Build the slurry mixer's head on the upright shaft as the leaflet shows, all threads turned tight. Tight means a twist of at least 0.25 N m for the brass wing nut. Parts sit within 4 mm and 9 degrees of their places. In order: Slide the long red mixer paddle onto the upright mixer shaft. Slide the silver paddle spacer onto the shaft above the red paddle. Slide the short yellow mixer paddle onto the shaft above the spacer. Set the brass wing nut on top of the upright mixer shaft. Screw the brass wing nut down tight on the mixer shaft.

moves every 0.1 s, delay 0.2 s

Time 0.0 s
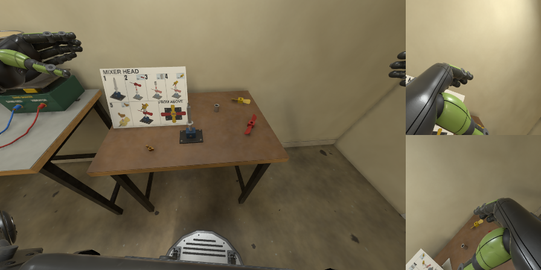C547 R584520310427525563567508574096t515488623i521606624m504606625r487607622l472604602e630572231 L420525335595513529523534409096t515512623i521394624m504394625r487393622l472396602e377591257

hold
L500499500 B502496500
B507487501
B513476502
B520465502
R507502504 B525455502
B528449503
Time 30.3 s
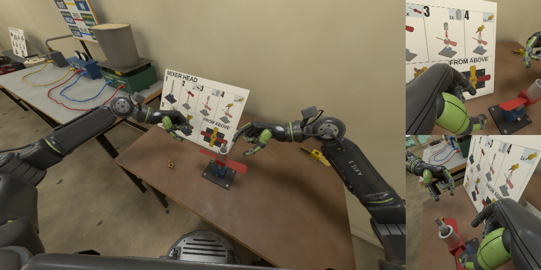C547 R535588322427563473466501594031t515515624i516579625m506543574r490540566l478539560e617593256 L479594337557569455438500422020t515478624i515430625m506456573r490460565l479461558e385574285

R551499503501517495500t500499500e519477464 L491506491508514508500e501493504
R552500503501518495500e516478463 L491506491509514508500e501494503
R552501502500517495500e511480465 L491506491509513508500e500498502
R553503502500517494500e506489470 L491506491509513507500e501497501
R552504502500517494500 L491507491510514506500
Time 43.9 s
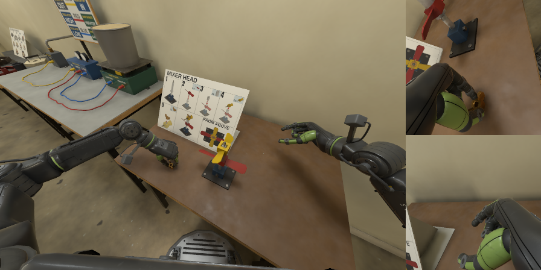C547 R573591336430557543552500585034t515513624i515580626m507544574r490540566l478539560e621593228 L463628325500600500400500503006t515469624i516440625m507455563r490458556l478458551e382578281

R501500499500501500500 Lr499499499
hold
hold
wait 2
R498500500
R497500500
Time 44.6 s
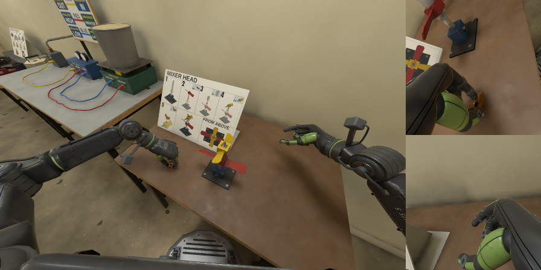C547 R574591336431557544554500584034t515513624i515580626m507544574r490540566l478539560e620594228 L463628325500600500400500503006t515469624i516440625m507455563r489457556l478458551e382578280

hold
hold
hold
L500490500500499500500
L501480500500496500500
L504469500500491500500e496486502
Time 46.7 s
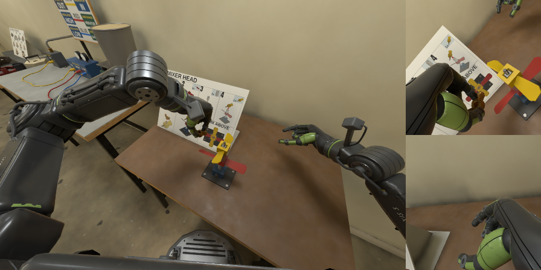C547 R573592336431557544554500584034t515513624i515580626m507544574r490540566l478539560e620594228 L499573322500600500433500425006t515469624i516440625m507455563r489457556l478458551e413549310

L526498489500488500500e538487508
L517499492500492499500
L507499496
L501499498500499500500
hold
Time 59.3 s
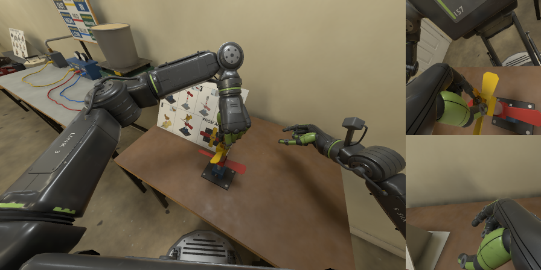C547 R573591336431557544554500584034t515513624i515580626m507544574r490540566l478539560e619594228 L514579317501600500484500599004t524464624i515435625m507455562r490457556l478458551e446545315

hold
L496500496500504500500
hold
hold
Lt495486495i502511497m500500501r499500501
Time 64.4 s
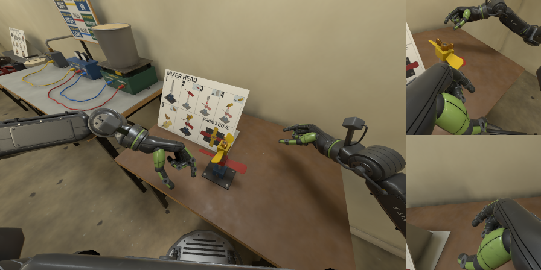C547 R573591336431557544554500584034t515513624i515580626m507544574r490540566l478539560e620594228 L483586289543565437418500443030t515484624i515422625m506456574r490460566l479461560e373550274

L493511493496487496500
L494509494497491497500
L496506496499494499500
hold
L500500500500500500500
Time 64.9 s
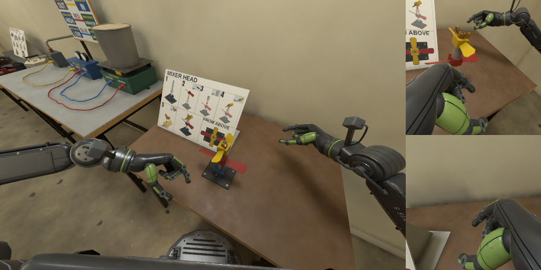C547 R573591336431557544554500584034t515513624i515580626m507544574r490540566l478539560e621594229 L480591286560558444432500427030t515484624i515422625m506456574r490460566l479461560e368554262

hold
hold
hold
hold
L500499500
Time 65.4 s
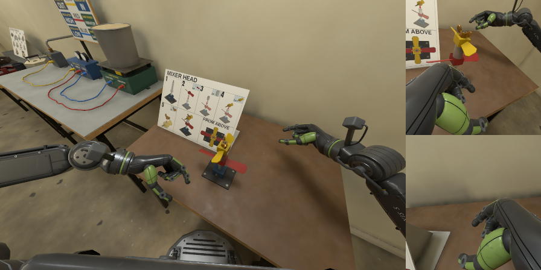C547 R573591336431557544554500584034t515513624i515580626m507544574r490540566l478539560e620594229 L480591286560558444432500427030t515484624i515422625m506456574r490460566l479461560e368554261

hold
hold
hold
hold
hold
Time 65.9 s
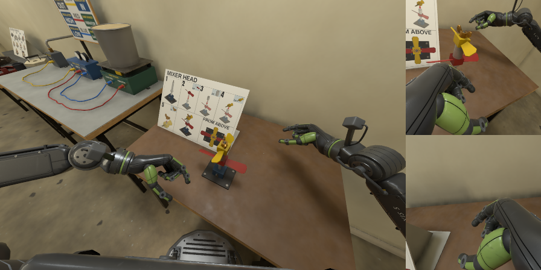C547 R573591336431557544554500584034t515513624i515580626m507544574r490540566l478539560e620594229 L480591286560558444432500427030t515484624i515422625m506456574r490460566l479461560e368554262

done
